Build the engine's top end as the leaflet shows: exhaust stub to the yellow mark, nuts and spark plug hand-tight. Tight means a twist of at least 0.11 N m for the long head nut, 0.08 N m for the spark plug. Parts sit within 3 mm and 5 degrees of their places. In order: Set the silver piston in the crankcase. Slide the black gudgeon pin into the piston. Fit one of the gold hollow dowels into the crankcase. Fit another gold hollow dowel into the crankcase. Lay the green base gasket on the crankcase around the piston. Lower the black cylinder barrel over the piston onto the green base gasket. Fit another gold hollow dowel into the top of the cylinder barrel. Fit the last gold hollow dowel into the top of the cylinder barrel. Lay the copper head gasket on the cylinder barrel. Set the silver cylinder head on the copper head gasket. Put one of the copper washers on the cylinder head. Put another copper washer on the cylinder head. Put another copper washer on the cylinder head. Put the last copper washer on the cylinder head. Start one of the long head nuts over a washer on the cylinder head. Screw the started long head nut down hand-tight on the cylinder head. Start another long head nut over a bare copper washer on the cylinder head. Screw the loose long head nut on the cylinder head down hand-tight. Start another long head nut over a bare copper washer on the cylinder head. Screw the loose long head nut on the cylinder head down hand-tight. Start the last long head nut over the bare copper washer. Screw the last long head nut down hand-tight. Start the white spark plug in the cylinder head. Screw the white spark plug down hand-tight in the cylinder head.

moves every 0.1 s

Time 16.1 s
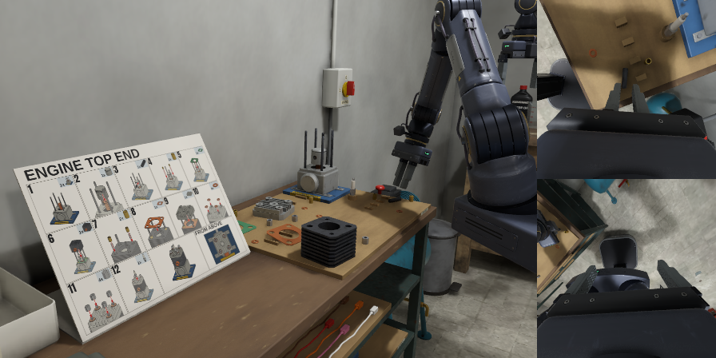C515 R685522586500600500595500530110e748460540 L602596578469594484453500588020e620473546

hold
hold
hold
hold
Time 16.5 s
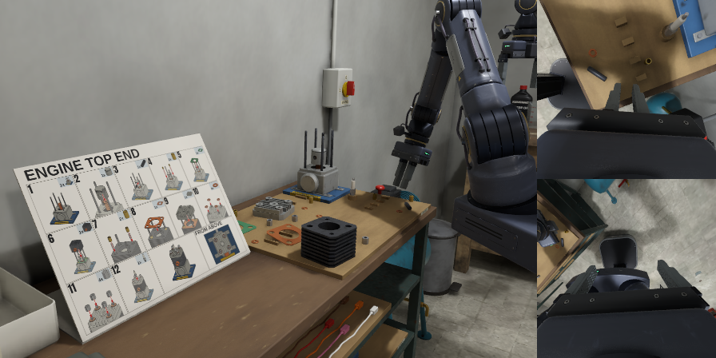C515 R685522586500600500595500530110e748460540 L602596578469594484453500588020e620473546

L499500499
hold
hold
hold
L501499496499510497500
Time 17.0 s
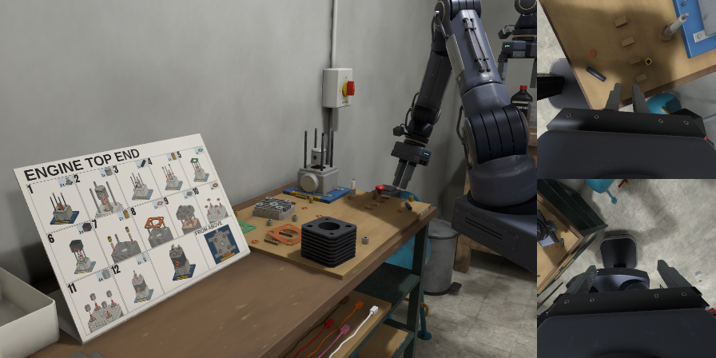C515 R685522586500600500595500530110e748460540 L602596578469594484453500588020e620474546

L501500492499520494500
L501500488499531492500
L502500486499537491500
L502500485500541492500
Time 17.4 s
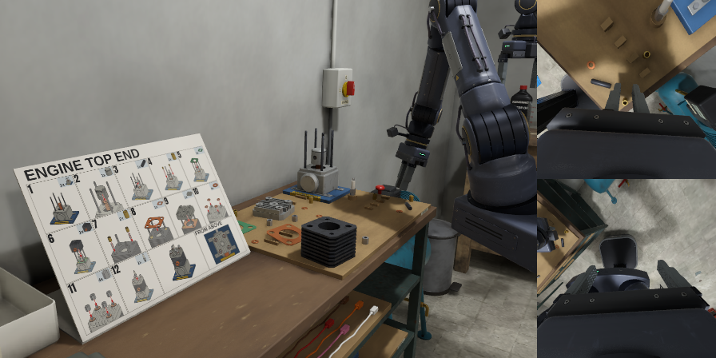C515 R685522586500600500595500530110e748460540 L602596574475597494491504599020e613470540

L502500485501541493500
L502500485501542494500
L502499485502542495500
L502499485503541497500
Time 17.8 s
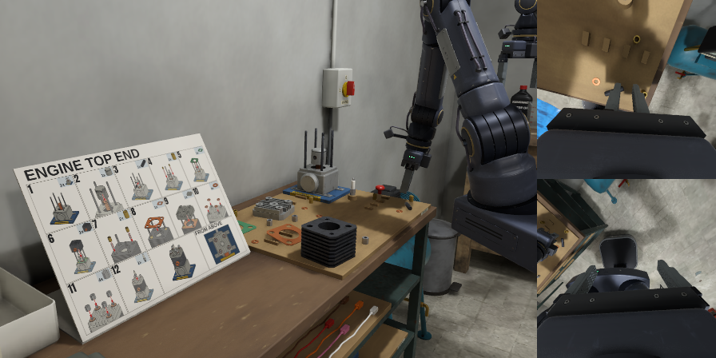C515 R685522586500600500595500530110e748460540 L603596568484598508548501588020e606467531

L503499485505542499500
L502500486505540501500e493495485
L502499486506538502500e502495489
L501499489505530502500
